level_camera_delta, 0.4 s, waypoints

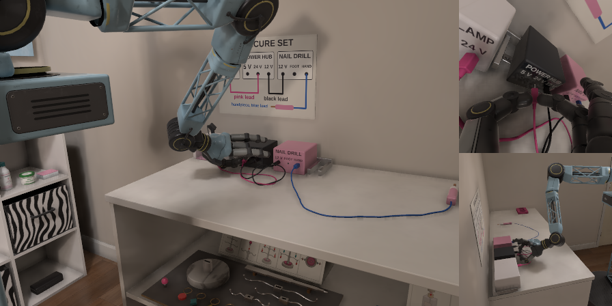R 40 378 1254, 73 47 50, 68 -59 -44, 6, tips 0 -17 158, 30 94 177, 0 12 161, -30 95 176. Base. Camera 420, -1 27 96, 100 4 0

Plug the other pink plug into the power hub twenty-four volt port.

R503500506500500500494t500509495i500500500m500486492r500499500 B500500500
